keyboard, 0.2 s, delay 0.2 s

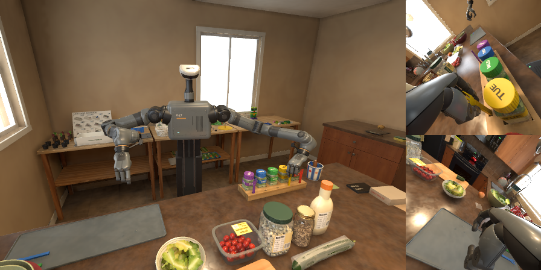R -347 501 801, 1 100 0, 25 0 -97, 17, tips 17 23 108, 26 69 109, 6 43 75, -13 40 66. L 536 593 1031, -2 100 -4, 79 5 61, 0, tips 17 -36 123, 24 -58 124, 6 -45 64, -14 -43 56. Base. Camera 701, 0 32 95, 100 -1 0

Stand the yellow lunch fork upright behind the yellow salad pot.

L> f10
